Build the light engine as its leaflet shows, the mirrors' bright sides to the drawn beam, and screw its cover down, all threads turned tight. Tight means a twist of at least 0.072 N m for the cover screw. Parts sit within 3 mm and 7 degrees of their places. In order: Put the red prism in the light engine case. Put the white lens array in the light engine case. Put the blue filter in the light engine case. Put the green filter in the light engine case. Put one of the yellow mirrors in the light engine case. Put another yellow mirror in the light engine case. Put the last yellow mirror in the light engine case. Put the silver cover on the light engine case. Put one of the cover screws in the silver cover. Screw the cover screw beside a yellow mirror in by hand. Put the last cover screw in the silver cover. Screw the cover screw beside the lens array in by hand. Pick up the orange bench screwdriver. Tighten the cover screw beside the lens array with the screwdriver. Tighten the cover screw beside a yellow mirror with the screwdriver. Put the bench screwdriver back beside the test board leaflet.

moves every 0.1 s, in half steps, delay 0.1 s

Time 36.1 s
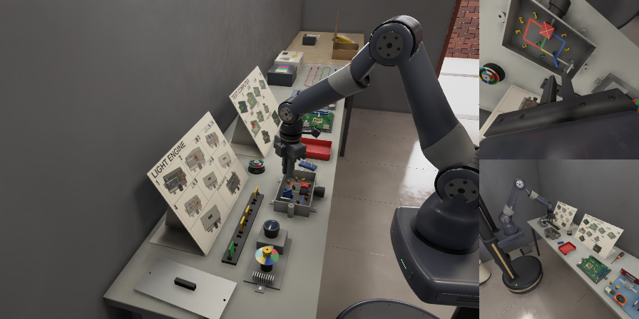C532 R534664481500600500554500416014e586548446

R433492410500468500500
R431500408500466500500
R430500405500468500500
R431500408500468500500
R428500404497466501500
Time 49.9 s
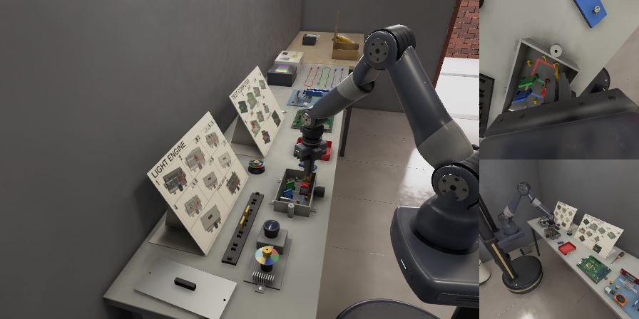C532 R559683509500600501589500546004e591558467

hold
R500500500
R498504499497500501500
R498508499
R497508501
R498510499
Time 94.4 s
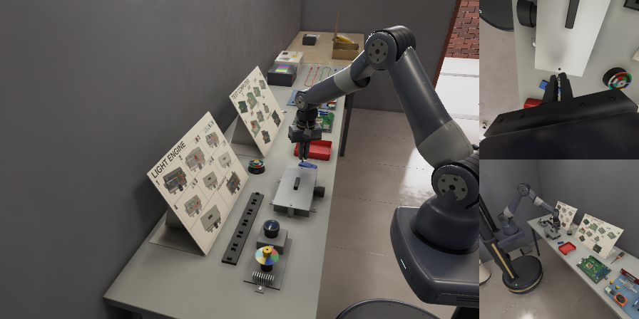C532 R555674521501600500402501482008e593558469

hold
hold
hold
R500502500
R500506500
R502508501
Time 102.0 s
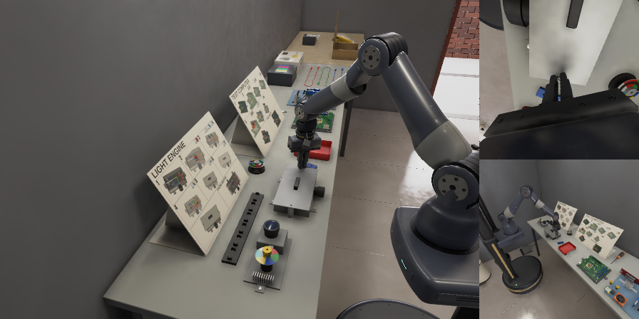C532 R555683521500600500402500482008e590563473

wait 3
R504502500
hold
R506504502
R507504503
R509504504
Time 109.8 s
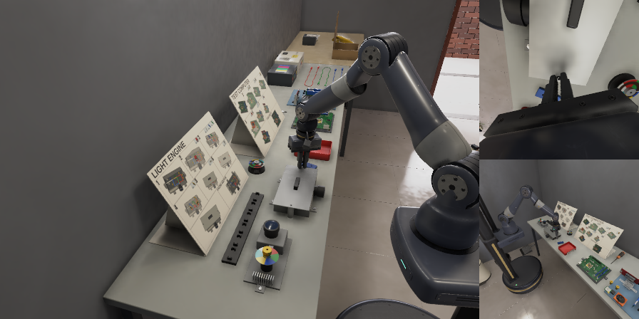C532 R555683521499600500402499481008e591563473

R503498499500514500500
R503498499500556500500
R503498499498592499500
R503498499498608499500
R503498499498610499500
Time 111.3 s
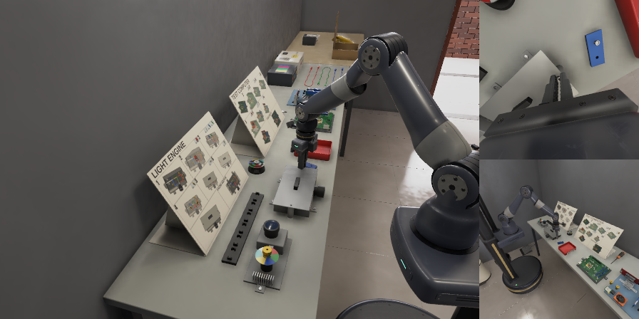C532 R555683521499600500572501570008e591563473

R503500499497612501500
R503500499499608502500
R503500499500610500500
R503500499498608499500
R503500499497608501500
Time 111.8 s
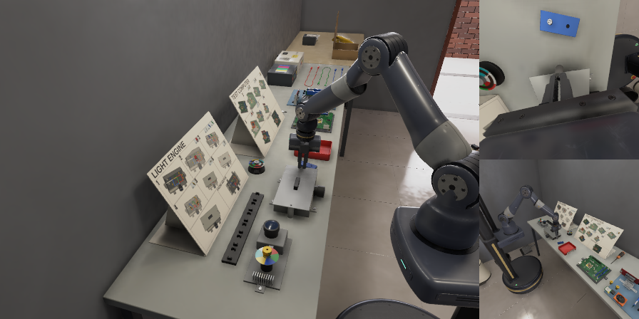C532 R555683521499600500596501472008e591563473

R503500499497608501500
R503500499498610499500
R501500498498608499500
R501500498500608500500
R501500498500610500500
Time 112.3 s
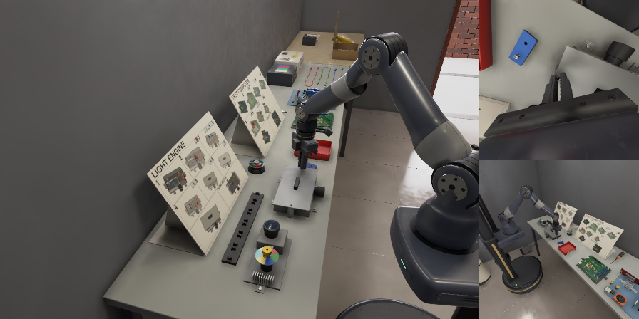C532 R555683521499600500516500401008e591563473

R503500499498610499500
R503500499497596501510
R503500499500554500507
R500498500
R498498499500502500500
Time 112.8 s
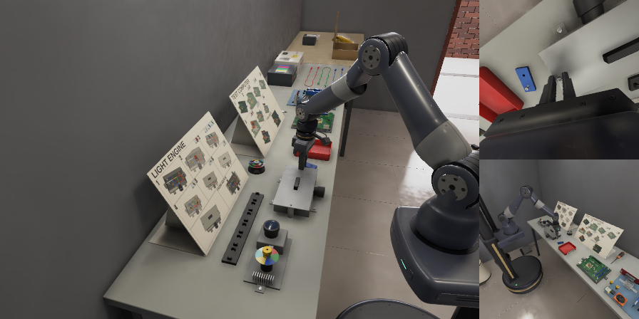C532 R556683521499600500452500412015e591563473

R500498500500486500500
R503498499500444500500
R501498498502406501500
R501500498502392501500
R501500498502392501500
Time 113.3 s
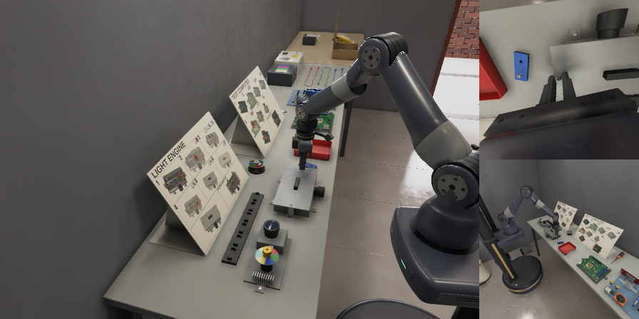C532 R555683521499600500508500400015e591563473

R500498500503390499500
R502498501503392499500
R501498498500394500500
R501500498500392500500
R501500498503390499500
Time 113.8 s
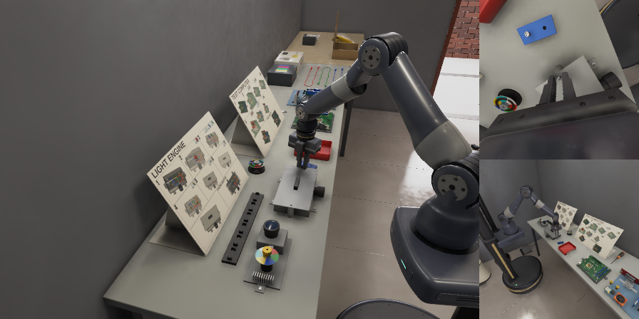C532 R555683521499600500585501447015e591563473

R503498499503390499500
R501498498501390498500
R500498500500392500500
R500500500502390501500
R503500499502390501500
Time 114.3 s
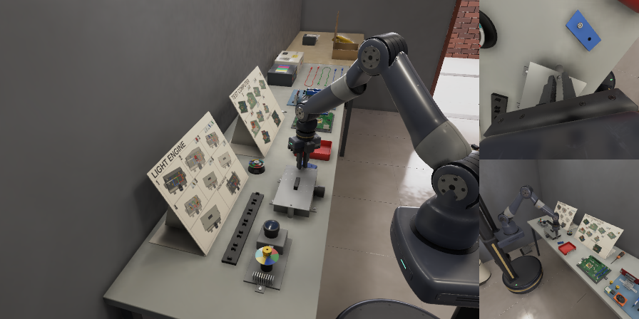C532 R555683521499600500589501547015e591563473

R501498498503390499500
R501498498503392499500
R501498498501390498500
R502498501500392500500
R500500500502392501500
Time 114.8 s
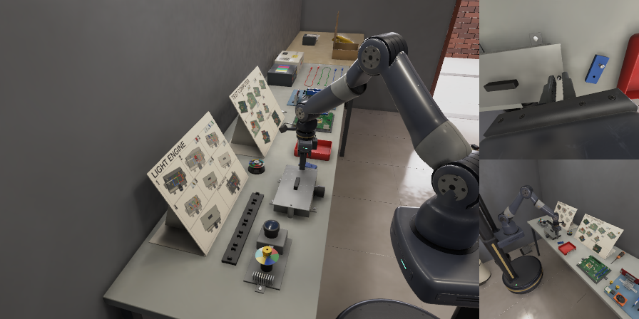C532 R555683521499600500504500600015e591563473

R501500498502392501500
R501498498503392499500
R502498501503392499500
R501498498502392501500
R501500498500390500500
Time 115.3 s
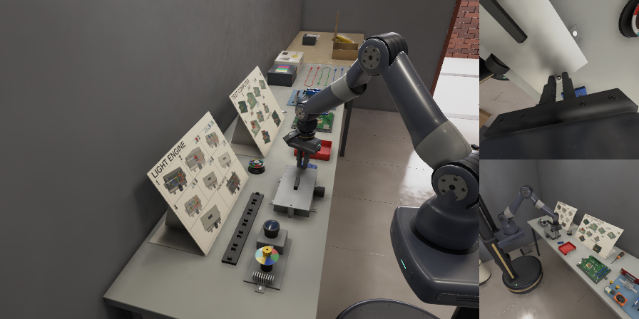C532 R555683521499600500416499555015e591563473

R503500499503392499500
R502498501503404499500
R501498498500444500500
R501500498500484500500
hold
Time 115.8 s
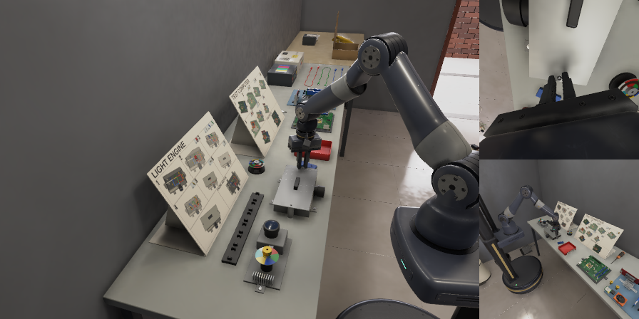C532 R556683521499600500402499481015e591563473

hold
R500498500500500500485
hold
R501498498
hold
R503498499500514500500
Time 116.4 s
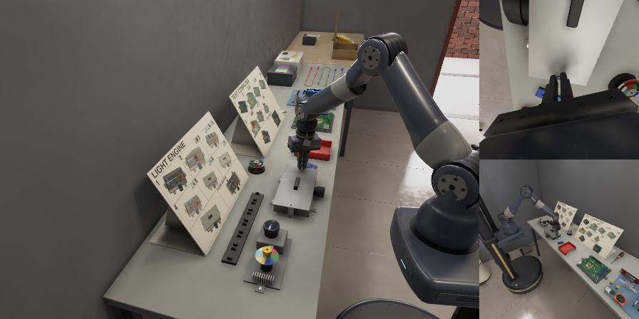C532 R555683521499600500402499481008e590563473

R503500499499556502500
R503500499499592502500
R501500498498606499500
R501500498498610499500
R501500498497608501500
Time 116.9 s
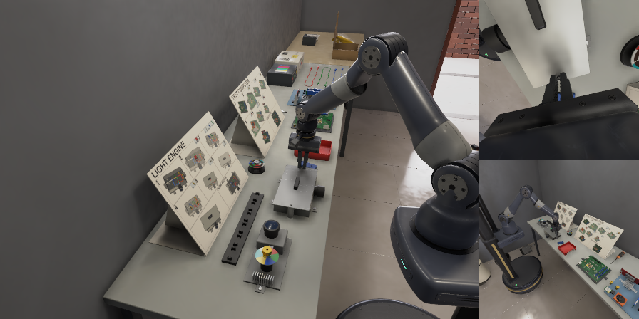C532 R555683521499600500408499540008e591563473

R501500498497608501500
R501500498497610501500
R501500498500610500500
R501500498498610499500
R501500498497608501500
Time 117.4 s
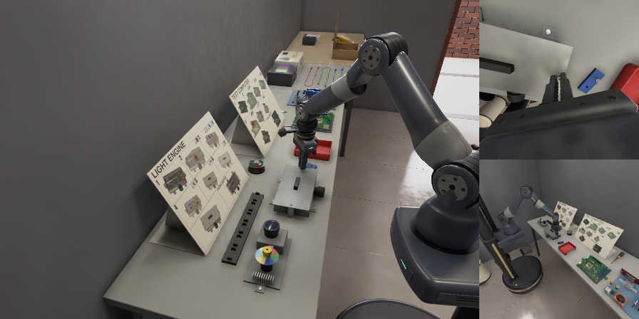C532 R555683521499600500497500600007e591563473

R501500498499610502500
R501500498499610502500
R500500500497608501500
R502500501497610501500
R502500501497610501500
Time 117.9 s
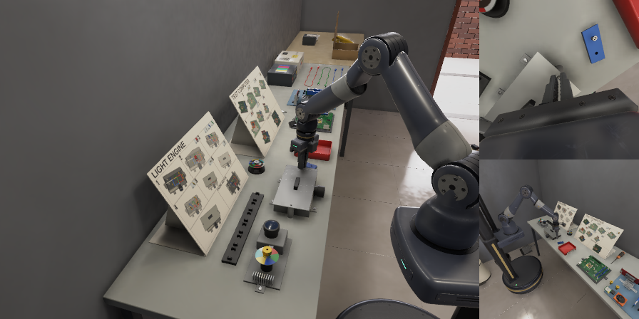C532 R555683521499600500579501561007e591563473

R502500501498608499500
R502500501500610500500
R502500501500608500500
R503500499499608502500
R503500499499608502500
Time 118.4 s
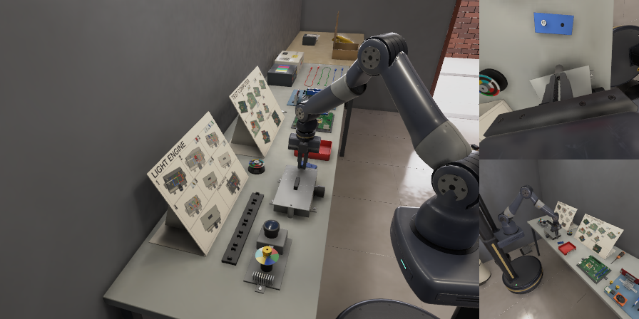C532 R555683521499600500589501454007e591563473

R503500499498610499500
R503500499498610499500
R503500499498610499500
R503500499498608499500
R503500499500608500500
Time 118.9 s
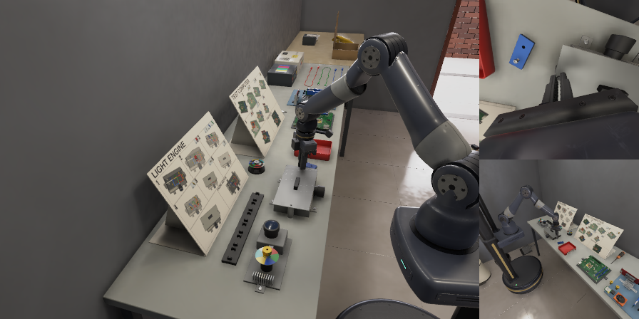C532 R555683521499600500505500400007e591563473

R503500499500596500510
R503500499500554500507
R503500499500516500500
hold
R501498498500486500500
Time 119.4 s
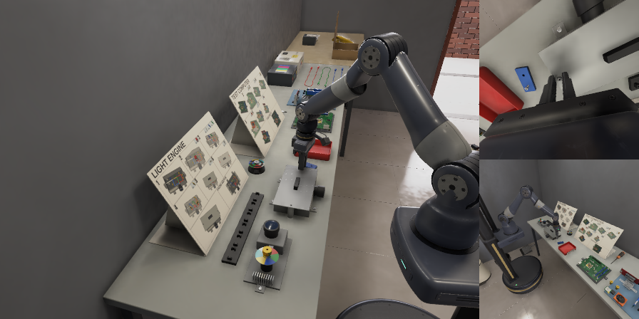C532 R556683521499600500452500412014e591563473

R501498498500444500500
R500498500500408500500
R500498500502392501500
R501498498502392501500
R501498498503392499500
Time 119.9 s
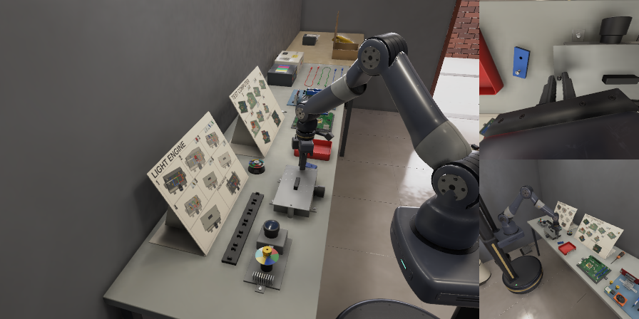C532 R555683521499600500519500402014e591563473

R500500500503392499500
R500500500502390501500
R503498499500392500500
R503498499501392498500
R501500498503392499500
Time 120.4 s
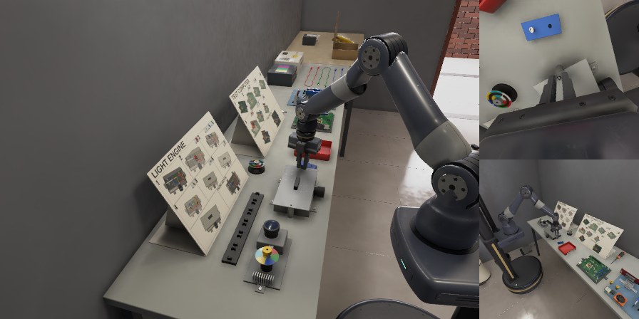C532 R555683521499600500594501466014e591563473

R501500498502390501500
R501498498502392501500
R502498501503392499500
R501498498501390498500
R501498498501392498500
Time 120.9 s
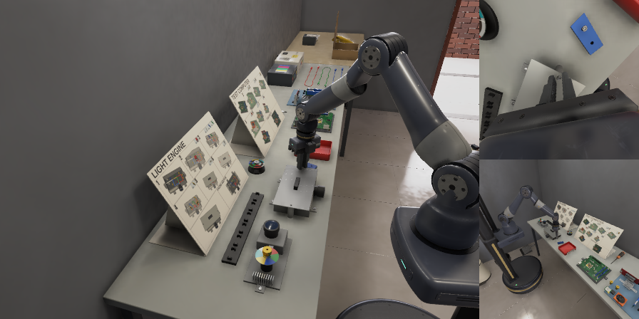C532 R555683521499600500583501556014e591563473

R500500500502392501500
R500500500502390501500
R503500499503392499500
R503498499503392499500
R501498498500392500500
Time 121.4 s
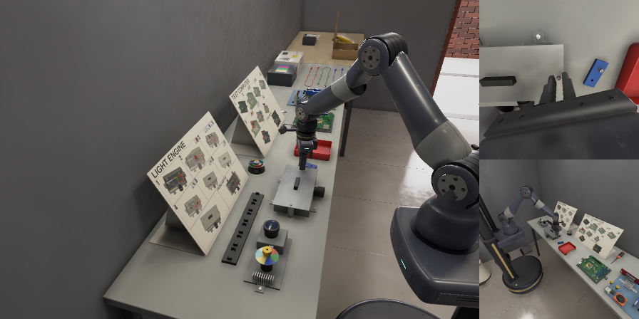C532 R555683521499600500494500600014e591563473

R501498498500390500500
R501500498503390499500
R500498500503390499500
R500498500502390501500
R503500499502392501500
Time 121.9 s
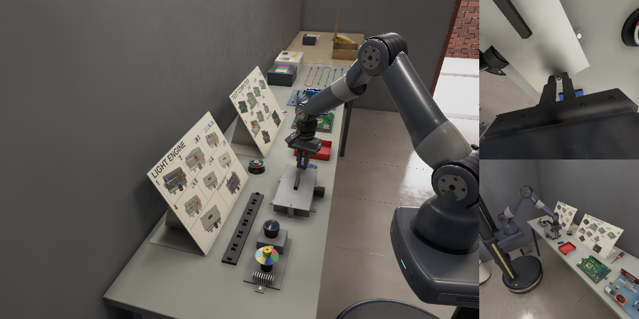C532 R555683521499600500411499545014e590563473

R503498499502404501500
R501498498500444500500
hold
hold
R500498500500500500485
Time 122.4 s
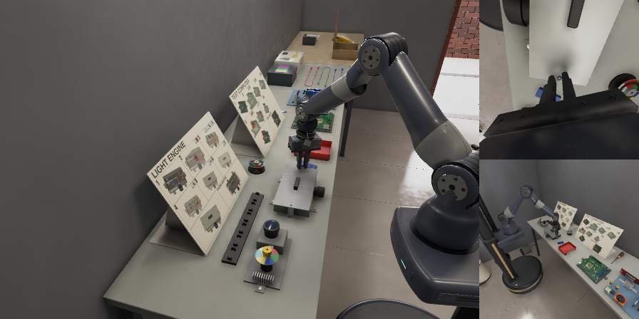C532 R555683521499600500402499481014e591563473

hold
hold
hold
R503500499502502501500
R503500499500534500500
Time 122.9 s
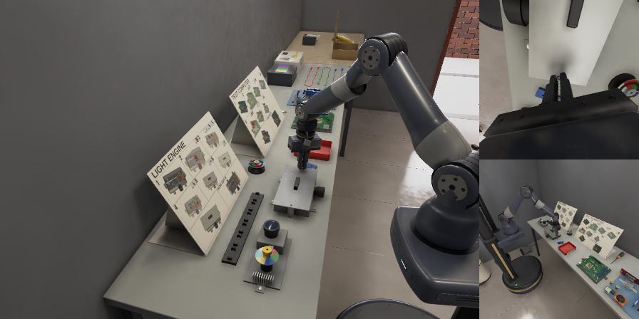C532 R555683521499600500402499482008e591563473

R503500499498578499500
R503500499498602499500
R503500499500608500500
R503500499500608500500
R503500499498610499500
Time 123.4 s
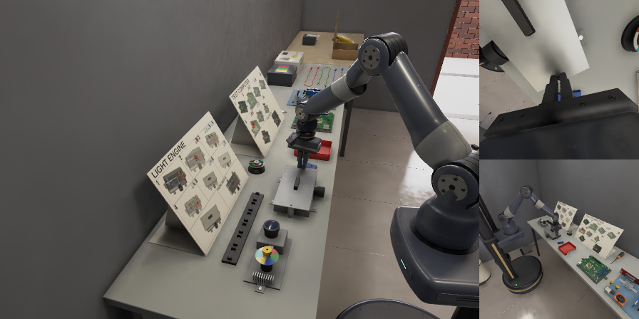C532 R555683521499600500424499565008e591563473

R503500499497610501500
R503500499497608501500
R503500499498610499500
R503500499498610499500
R503500499498608499500
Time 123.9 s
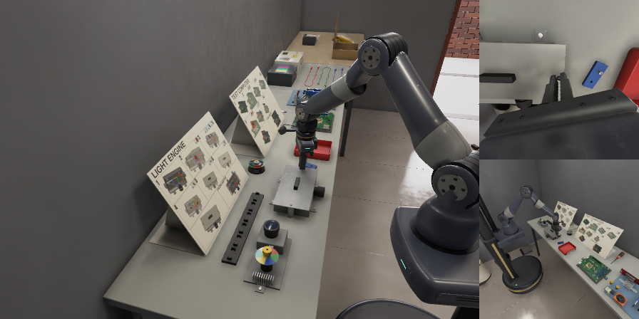C532 R555683521499600500508500600008e591563473

R503500499497608501500
R503500499497608501500
R503500499498610499500
R503500499498608499500
R503500499500610500500
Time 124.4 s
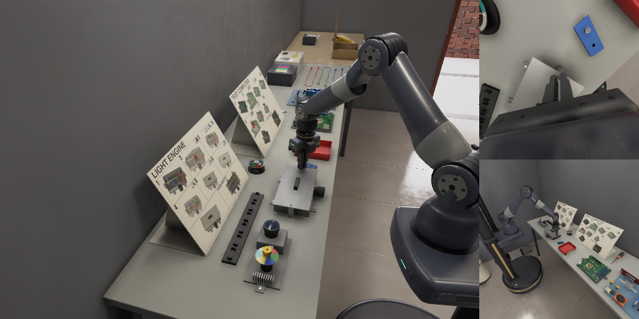C532 R555683521499600500590501543008e591563473

R503500499500608500500
R503500499497608501500
R503500499497608501500
R503500499498608499500
R503500499498610499500
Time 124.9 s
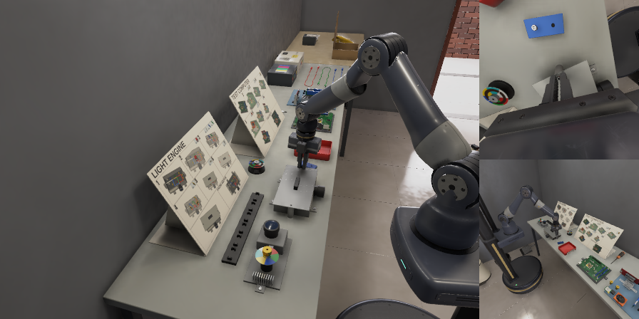C532 R555683521499600500584501445008e591563473

R503500499500610500500
R503500499500610500500
R503500499498610499500
R503500499497608501500
R503500499497606501510
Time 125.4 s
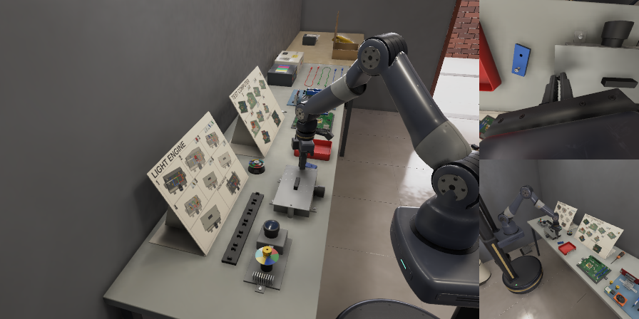C532 R555683521499600500484500401008e591563473

R503500499500576500507
R503500499501532498500
hold
R503500499500500500500
hold
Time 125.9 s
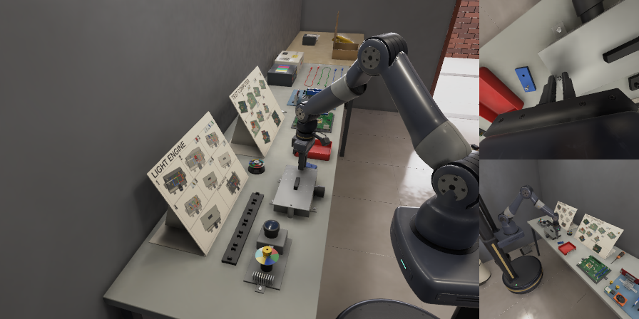C532 R556684521499600500452500413015e591563473

R500498500500498500500
R500498500500466500500
R501498498500422500500
R501498498503400499500
R500498500503394499500
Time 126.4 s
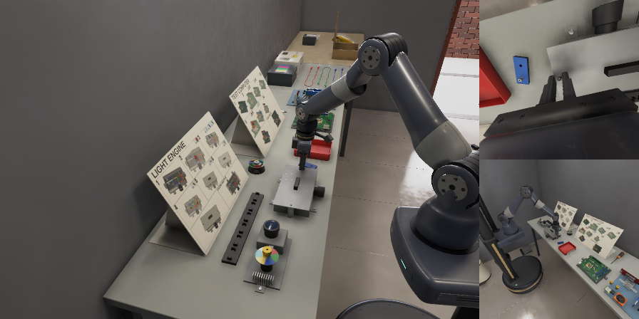C532 R556683521499600500488500401015e591563473

R501500498500390500500
R501500498500390500500
R500498500502390501500
R500498500502390501500
R503498499503390499500
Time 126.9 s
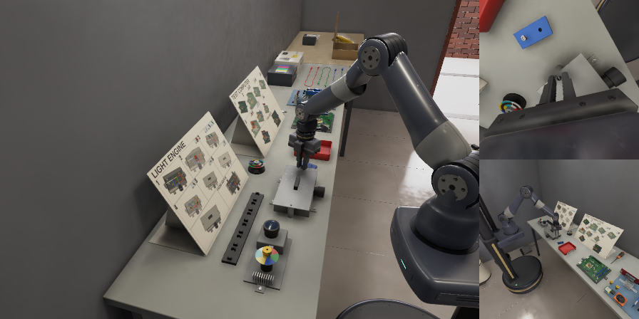C532 R555683521499600500579501439015e590563473

R503500499503392499500
R501498498500390500500
R501498498500392500500
R501500498503392499500
R501500498503390499500
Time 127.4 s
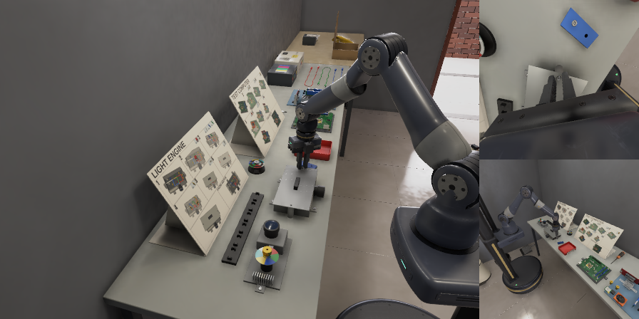C532 R555683521499600500593501538015e591563473

R501498498500392500500
R500498500500392500500
R502500501502392501500
R503500499503392499500
R501498498503390499500
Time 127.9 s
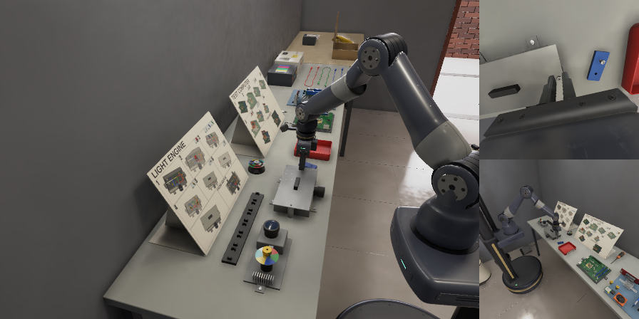C532 R556684521499600500515500599015e591563473

R501498498502390501500
R500498500502390501500
R500498500503390499500
R501498498503390499500
R501500498500390500500
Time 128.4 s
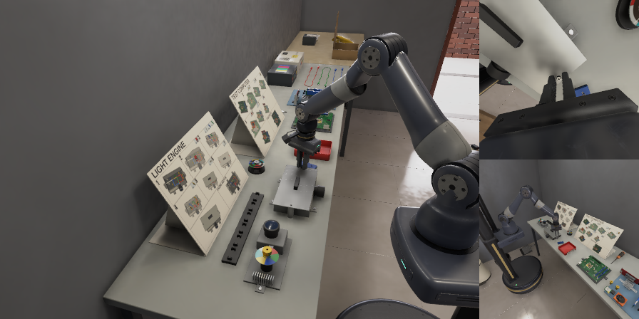C532 R555683521499600500416499554015e590563473

R503500499500392500500
R503500499503394499500
R501498498502424501500
R500498500500468500500
hold
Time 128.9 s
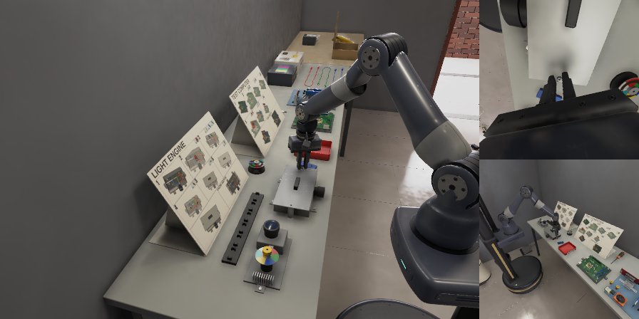C532 R555683521499600500402499482015e591563473

hold
R501498498502502501485
hold
R501498498500500500500
hold
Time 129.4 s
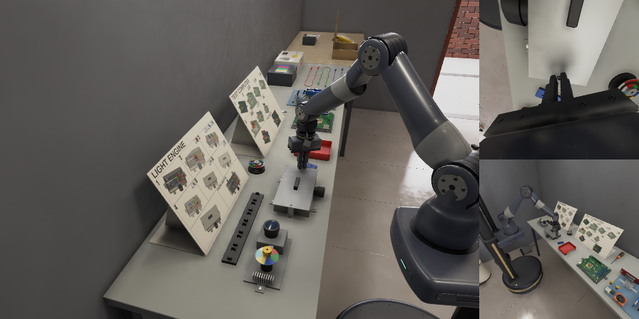C532 R555683521499600500402499482008e590563473

hold
R503498499500532500500
R503498499498576499500
R503498499497598501500
R501498498499602502500
R501498498500604500500
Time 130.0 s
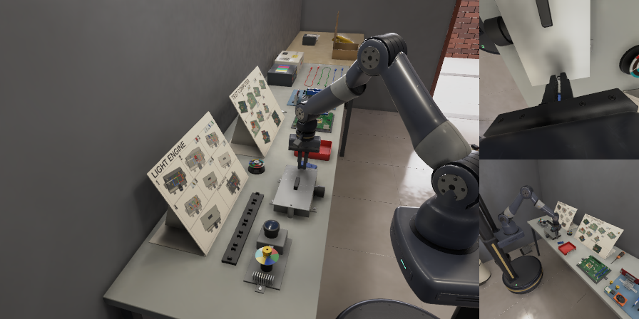C532 R555683521499600500404499529008e591563473

R501498498498606499500
R501498498497604501500
R501498498497606501500
R501500498498604499500
R501500498498604499500
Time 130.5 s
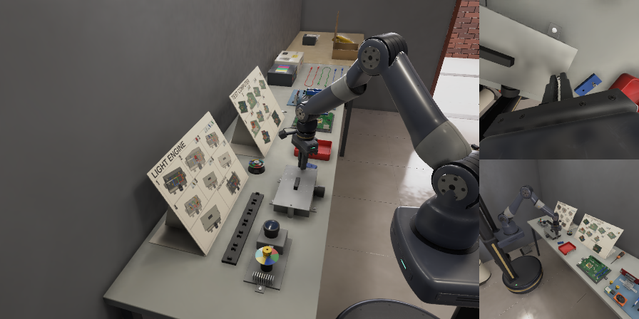C532 R555683521499600500482500598008e590563473

R501500498499604502500
R501500498499606502500
R501500498497604501500
R500500500497606501500
R502500501498606499500
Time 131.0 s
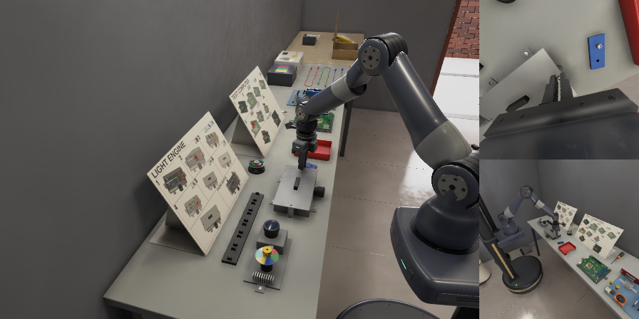C532 R555683521499600500573501569008e591563473

R502500501500604500500
R502500501500604500500
R502500501499604502500
R502500501499606502500
R503500499500604500500
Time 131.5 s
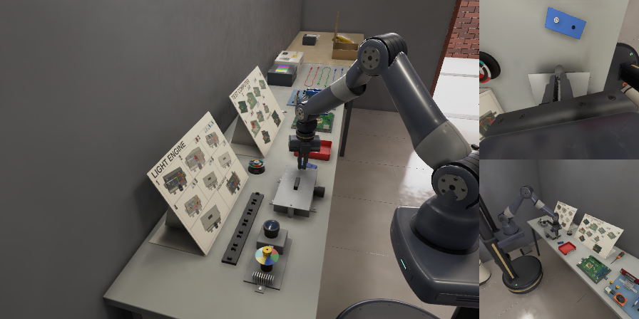C532 R555683521499600500597501476008e591563473

R503500499498606499500
R503500499497604501500
R503500499500574500500
R501500498500530500500
hold
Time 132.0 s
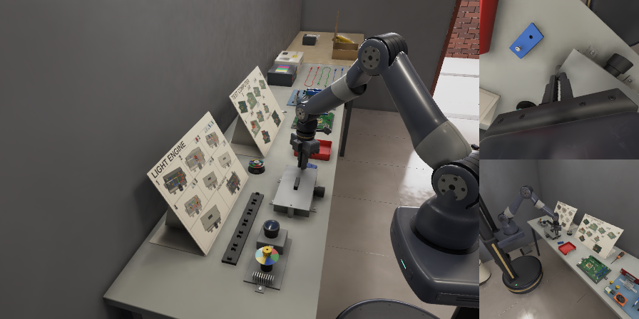C532 R555683521499600500550501413008e591563473

hold
R501500498500500500510
R501500498500500500508
hold
hold
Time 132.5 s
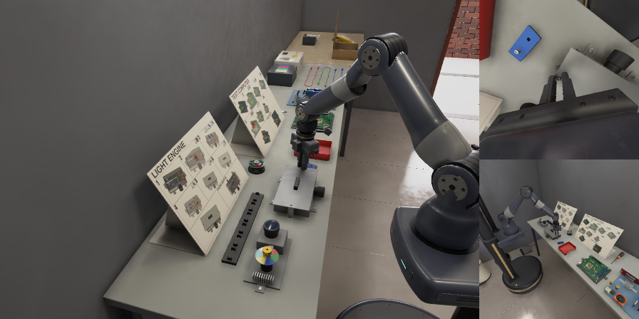C532 R555684521499600500547500412016e591563473

R500496500
R500486500
R501472498
R503450499
R503436503500490500500
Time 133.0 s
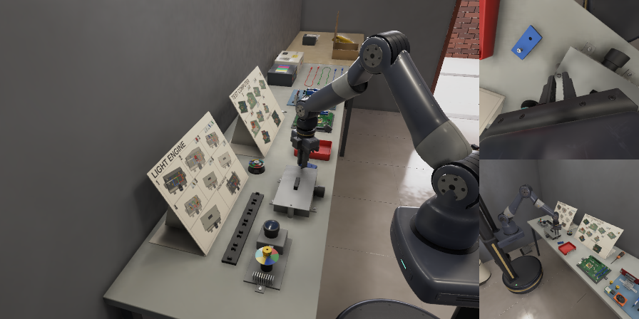C532 R555679521499600500547500412015e591562472

R507436516500466500500
R510446528501442498503
R512464535501430498500
R512482535500426500500
R512492535500426500500
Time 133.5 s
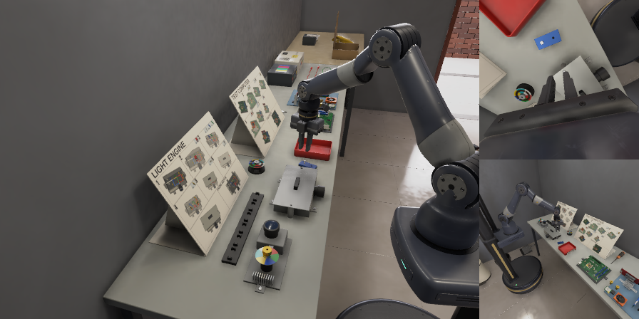C532 R557666528500600500581500441018e596557470

R512496535503426499500
R514500536503424499500
R514506536500426500503
R513512538500424500500
R511522532501428498500
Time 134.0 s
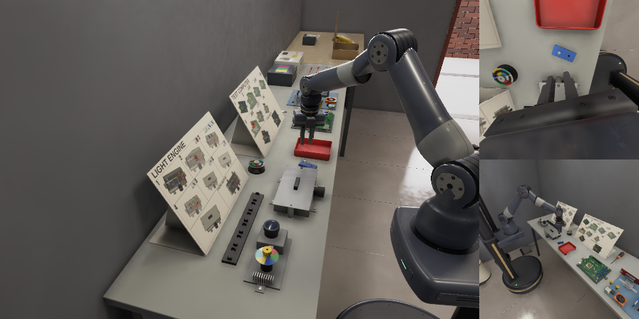C532 R561666538500600500600500509021e597561475

R510540528501440498500
R507556520500456500500
R504562510500478500500
R501558503
R501540498502500501500
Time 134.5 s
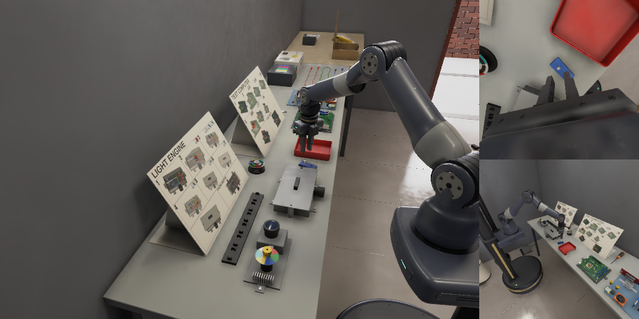C532 R562681544501600499588500548021e595572484

R501522498
R501510498
hold
hold
R501504498
R501510498
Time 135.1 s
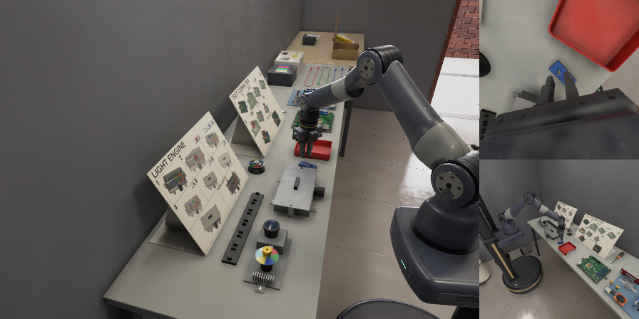C532 R562685544500600500588500547021e594574485

R501518498
R498522499
R498520499
R500514500
hold
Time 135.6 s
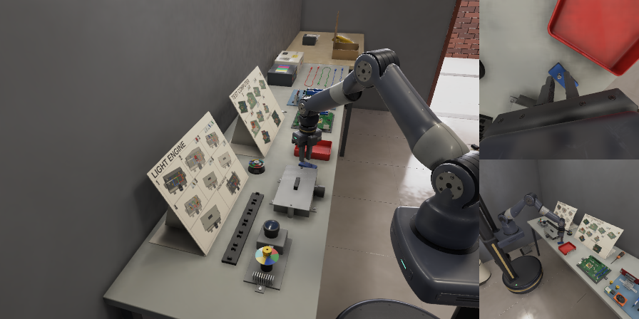C532 R562690544500600500588500547021e593576486

hold
R501498498500500500478
hold
hold
hold
